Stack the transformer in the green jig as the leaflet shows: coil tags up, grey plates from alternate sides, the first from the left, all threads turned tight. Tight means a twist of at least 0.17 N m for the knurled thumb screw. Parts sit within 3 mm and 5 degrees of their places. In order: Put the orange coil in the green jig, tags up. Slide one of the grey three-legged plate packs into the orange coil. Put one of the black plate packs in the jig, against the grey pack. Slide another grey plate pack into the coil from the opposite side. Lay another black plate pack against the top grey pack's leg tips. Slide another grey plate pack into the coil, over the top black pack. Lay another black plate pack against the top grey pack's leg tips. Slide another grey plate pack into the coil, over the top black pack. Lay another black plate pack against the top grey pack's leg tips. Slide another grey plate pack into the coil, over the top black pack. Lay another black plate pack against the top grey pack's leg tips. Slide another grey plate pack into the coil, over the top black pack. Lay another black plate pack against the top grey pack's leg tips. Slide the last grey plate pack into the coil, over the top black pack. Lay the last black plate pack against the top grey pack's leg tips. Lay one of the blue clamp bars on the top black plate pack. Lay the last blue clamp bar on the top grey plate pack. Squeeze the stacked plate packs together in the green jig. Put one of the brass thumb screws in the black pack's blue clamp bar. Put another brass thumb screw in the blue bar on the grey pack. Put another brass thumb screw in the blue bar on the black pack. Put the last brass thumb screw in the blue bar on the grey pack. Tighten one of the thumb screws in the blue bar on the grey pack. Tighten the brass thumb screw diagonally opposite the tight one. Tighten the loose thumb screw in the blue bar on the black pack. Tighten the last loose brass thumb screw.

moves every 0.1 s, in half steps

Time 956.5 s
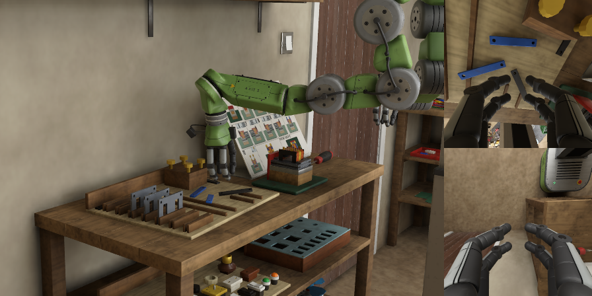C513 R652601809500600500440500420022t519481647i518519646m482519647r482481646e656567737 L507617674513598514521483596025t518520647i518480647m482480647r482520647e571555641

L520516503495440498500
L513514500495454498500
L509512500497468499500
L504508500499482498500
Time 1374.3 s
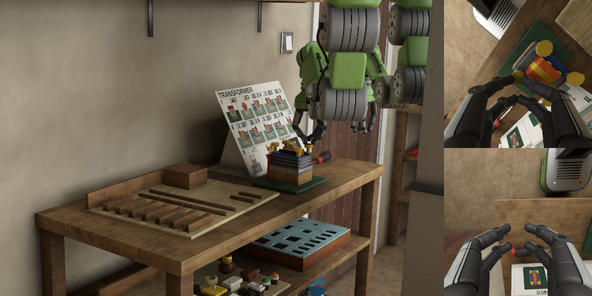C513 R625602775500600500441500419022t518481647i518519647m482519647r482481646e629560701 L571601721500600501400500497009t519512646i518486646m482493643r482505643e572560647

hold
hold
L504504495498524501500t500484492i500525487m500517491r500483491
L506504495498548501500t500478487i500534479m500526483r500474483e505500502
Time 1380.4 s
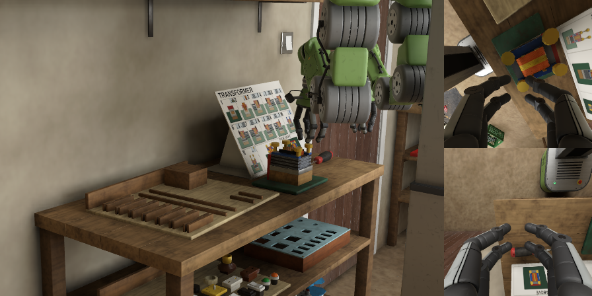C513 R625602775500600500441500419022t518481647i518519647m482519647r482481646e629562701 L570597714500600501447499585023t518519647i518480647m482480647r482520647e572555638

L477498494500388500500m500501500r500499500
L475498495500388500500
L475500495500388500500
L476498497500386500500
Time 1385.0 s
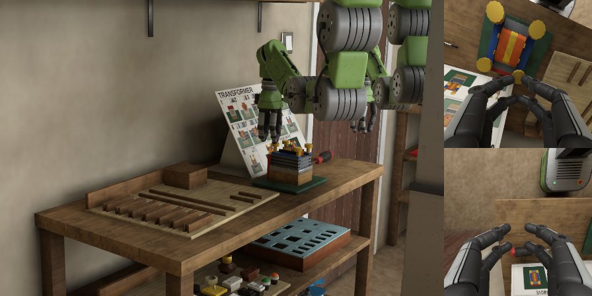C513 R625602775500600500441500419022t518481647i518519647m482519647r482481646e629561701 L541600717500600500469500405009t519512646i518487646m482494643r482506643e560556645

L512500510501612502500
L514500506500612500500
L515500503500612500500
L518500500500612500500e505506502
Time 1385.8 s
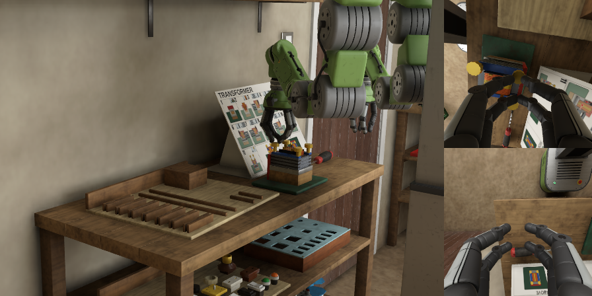C513 R625602775500600500441500419022t518481647i518519647m482519647r482481646e629561701 L548600720500600500411500545009t519512646i518487646m482494643r482506643e562559647

Re501502502 L511500483500612500500e505500488
L508500480500612500500
L503500480500612500500
L501500479500612500500
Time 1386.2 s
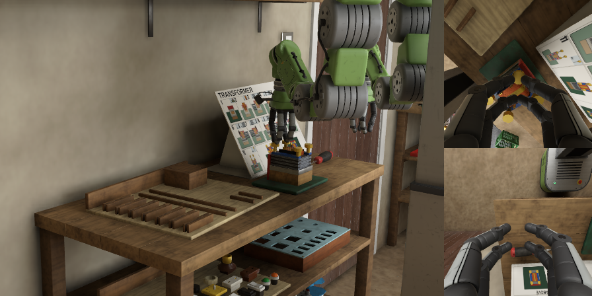C513 R625602775500600500441500419022t518481647i518519647m482519647r482481646e629561701 L550600717500600500475500597009t519512646i518487646m482494643r482506643e564561644

L496500479499612498500
L495500482499602498500
L496500488500560500500
hold
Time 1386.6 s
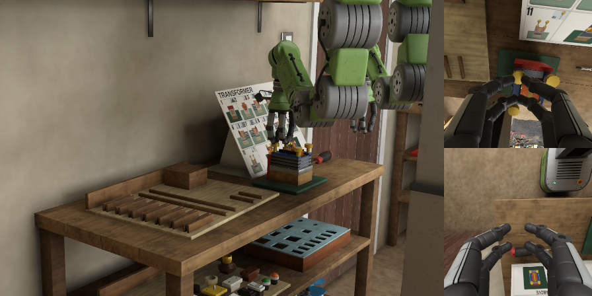C513 R625602775500600500441500419022t518481647i518519647m482519647r482481646e629561701 L549600713500600500552500585009t519512646i518487646m482494643r482506643e563565642

L501500497500502500500
Le501474497
Le501474497
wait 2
L501494497t500492496i500514494
L501488497500490500500t500496497i500509496m500501499r500499499
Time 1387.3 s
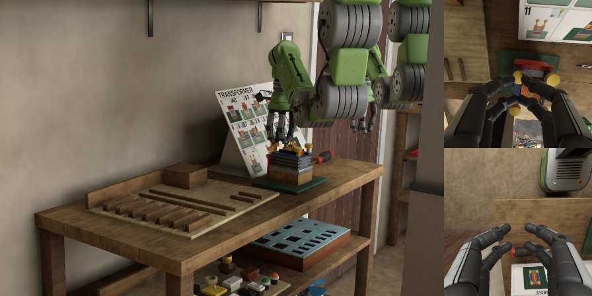C513 R625602775500600500441500419022t518481647i518519647m482519647r482481646e629561701 L549600713500600500553500585009t519512646i518487646m482494643r482506643e563565642

L501488497500450500500t500503500i500499499m500493502r500508502
L501490497500408500500t500508501i500492501m500488503r500513503
L500498496500390500500i500488503m500488503r500512503
L498498496500386500500
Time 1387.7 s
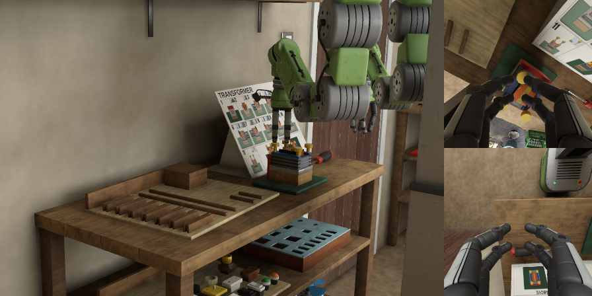C513 R625602775500600500441500419022t518481647i518519647m482519647r482481646e629561701 L549599713500600500508500600015t519516646i518485645m482486645r482515645e563560641

L498500496500386500500m500497501
L500498496500386500500
L500498496500386500500
L498498496500386500500
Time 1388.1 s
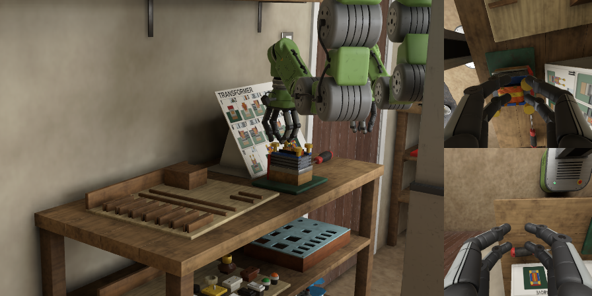C513 R625602775500600500441500419022t518481647i518519647m482519647r482481646e629561701 L549599713501600500421500562023t519519646i518481646m482481647r482519647e564555639

L499500494500386500500
L500498496500386500500
L498498496500388500500
L498500496500388500500
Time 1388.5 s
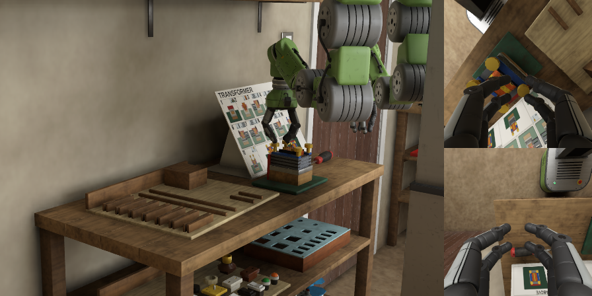C513 R625602775500600500441500419022t518481647i518519647m482519647r482481646e629561701 L549599713500600500402500479023t519519646i518481646m482481647r482519647e564550638

L500500496500386500500
L500498496500386500500
L500498496500386500500e500490500
L498498496500386500500e499498503
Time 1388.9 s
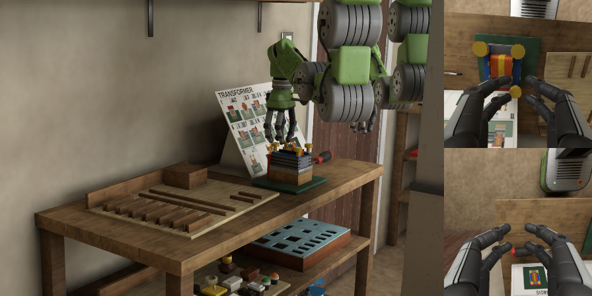C513 R625602775500600500441500419022t518481647i518519647m482519647r482481646e629561701 L548599712500600500453500411023t519519646i518481646m482481647r482519647e564546637

L498498496500386500500e499500503
L498498496500386500500e498502501
L499500494500386500500e500504500
L500498496500386500500e500500500
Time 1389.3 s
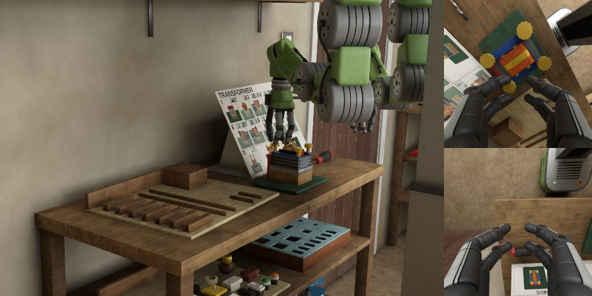C513 R625602775500600500441500419022t518481647i518519647m482519647r482481646e629561701 L548599712500600500538500408023t519519646i518481646m482481647r482519647e564547637

L500498496500386500500e500500500
L500498496500386500500e498502501
L498500496501386502500e500500500
L498498496501386502500e500500500
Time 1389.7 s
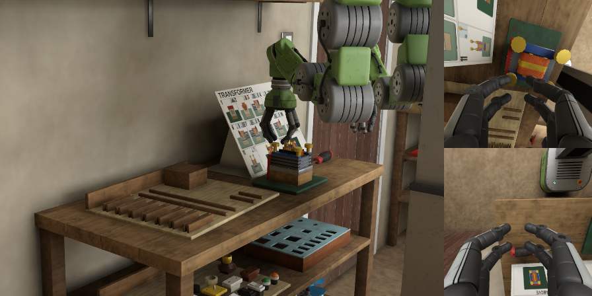C513 R625602775500600500441500419022t518481647i518519647m482519647r482481646e629561701 L548599712500600500595500470023t519519646i518481646m482481647r482519647e564547637

L500498496500386500500e500498500
L500500496500394500500e499500503
L501506497500434500500
L501512497500478500500
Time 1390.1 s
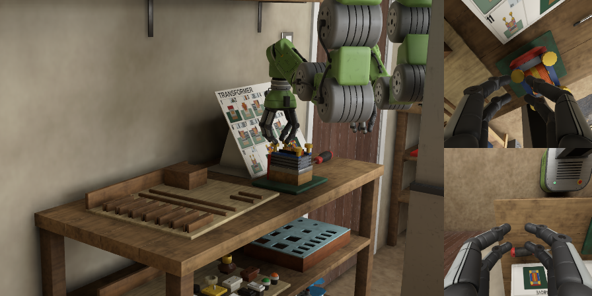C513 R625602775500600500441500419022t518481647i518519647m482519647r482481646e629561701 L548599712500600499593500538023t519519646i518481646m482481647r482519647e564547637

L501508497
hold
hold
Lt500498500i500502500m500503500r500497500
Lt500496500i500504500m500505500r500495500
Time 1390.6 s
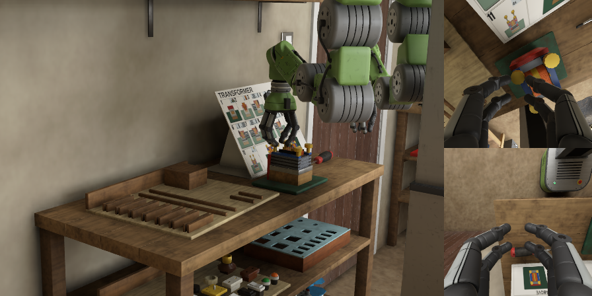C513 R625602775500600500441500419022t518481647i518519647m482519647r482481646e629561701 L548601712500600499591500541022t519519646i518481646m482481647r482519647e564547637

Lt500496500m500505500r500495500
Lt500496500i500501500m500505500r500495500
L501500497t500499500i500502499m500502499r500498499
Lt500495498i500509497m500508497r500493497
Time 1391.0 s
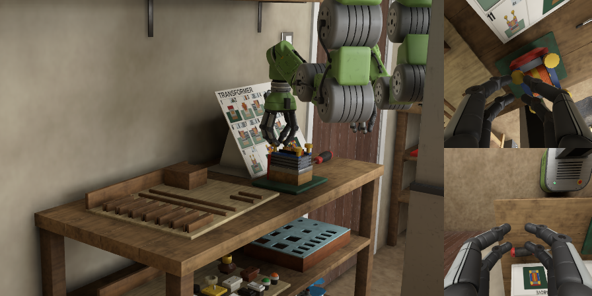C513 R625602775500600500441500419022t518481647i518519647m482519647r482481646e629561701 L548600712500600499591500541017t519515647i518482646m482487647r482513646e564547637

L498500496500506500500
L493500495500544500500t500495498i500509498m500506498r500494498
L488502495500586500500t500496499i500508498m500504499r500495499
L487502496500604500500t500496499i500509497m500504498r500495498
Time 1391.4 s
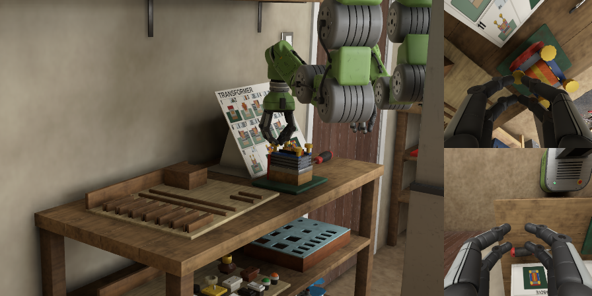C513 R625602775500600500441500419022t518481647i518519647m482519647r482481646e629561701 L546600711499600500600501510010t519512645i518486646m482493644r482507644e563549637

L487502500500608500500t500495498i500510496m500505498r500495498
L486502503499606498500i500512495m500506497r500494497
L489502505499606498500t499494498i500513495m500507497r500493497
L490502507500608500500t499493497i500514494m500508496r500492496
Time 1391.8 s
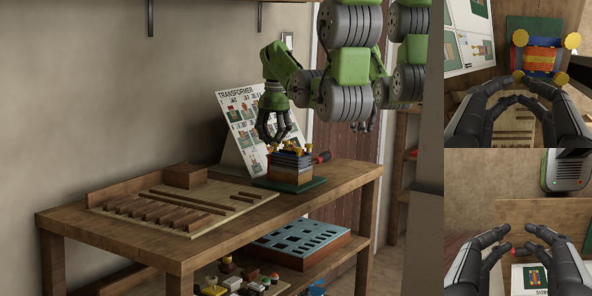C513 R625602775500600500441500419022t518481647i518519647m482519647r482481646e629561701 L542600712500600500576500435010t519512645i518486646m482494644r482506644e562552639

L494502510500608500500t500492497
L497502511500608500500m500508496r500492496
L499502512500610500500
L502502513500608500500
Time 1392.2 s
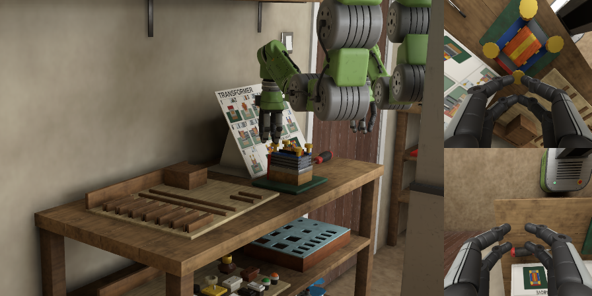C513 R625602775500600500441500419022t518481647i518519647m482519647r482481646e629561701 L541600716500600500504500400010t519511645i518486646m482494643r482506643e560554642

L505502511500608500500
L507502510500610500500
L511502508500610500500
L514502506500608500500
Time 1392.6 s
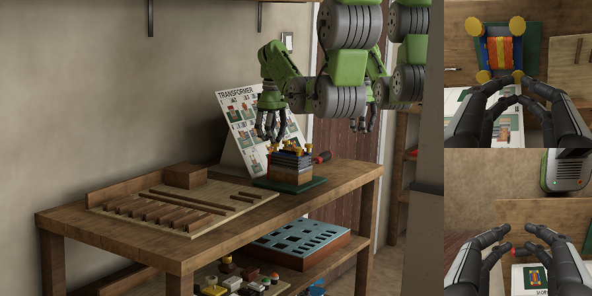C513 R625602775500600500441500419022t518481647i518519647m482519647r482481646e629561701 L542600719500600500430500429010t519511645i518486646m482494643r482506643e560557646

L515502503500606500500
L516502501500608500500
L517500498500608500500
L517500494500608500500
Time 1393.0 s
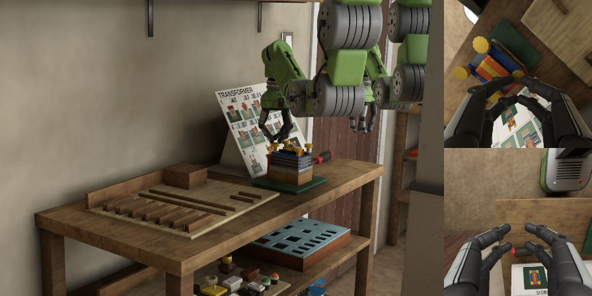C513 R625602775500600500441500419022t518481647i518519647m482519647r482481646e629561701 L546600720500600500400500501010t519511645i518486646m482494643r482506643e561559648

L516502492500608500500e508506498
Re499500503 L514502488500608500500e507496492
L512500485500608500500e506498490
L510500484500608500500
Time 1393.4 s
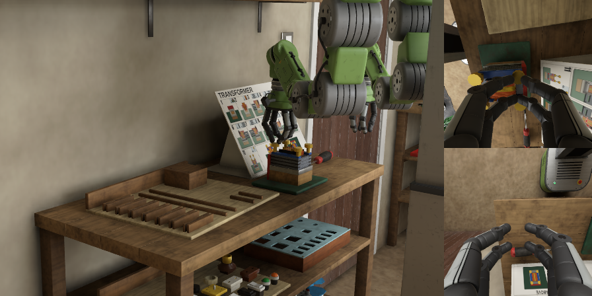C513 R625602775500600500441500419022t518481647i518519647m482519647r482481646e629561701 L549600719500600500433500574009t519511645i518486646m482494643r482506643e563560646

L507502483500608500500
L504500482500606500500
L502500481500606500500
L497500481500606500500
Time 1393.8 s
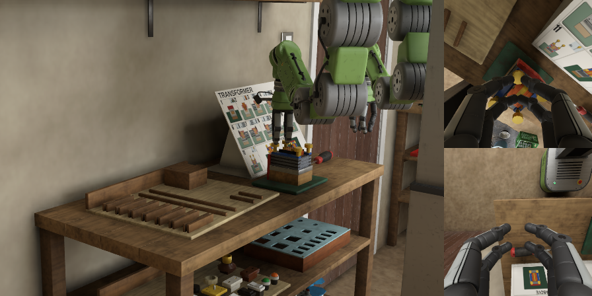C513 R625602775500600500441500419022t518481647i518519647m482519647r482481646e629561701 L550600715500600500508500600009t519511645i518486646m482494643r482506643e564564644

L495500482499598498500
L496500488500560500500
L500500496500522500500
L501500497
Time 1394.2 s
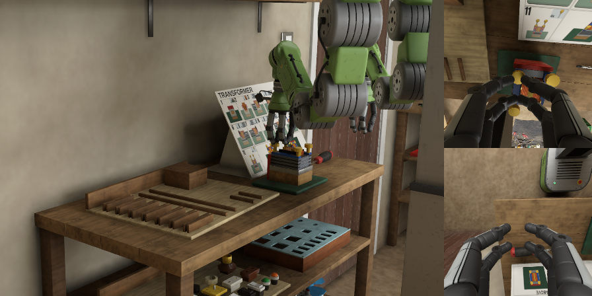C513 R625602775500600500441500419022t518481647i518519647m482519647r482481646e629561701 L550600713500600500553500585009t519511645i518486646m482494643r482506643e563566643

hold
hold
L501494497t499496498i500510496m500503499r500497499
L500488496500492500500t499503500i500501499m500494502r500506502
L500488496500452500500t500507501i500495501m500487503r500513503
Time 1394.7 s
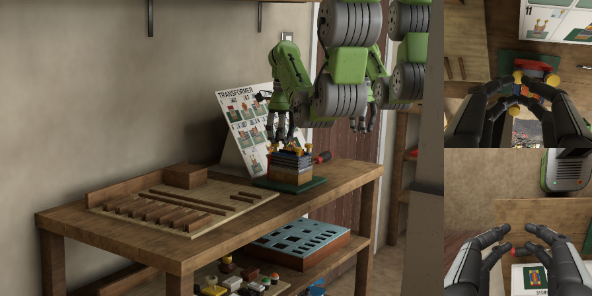C513 R625602775500600500441500419022t518481647i518519647m482519647r482481646e629561701 L549600713500600500551500586007t518512645i518489645m482493644r482507644e563565643

L500492496500408500500t500508502i500492502
L500498496500390500500t500505501
L498498496500388500500
L498498496500388500500m500498500
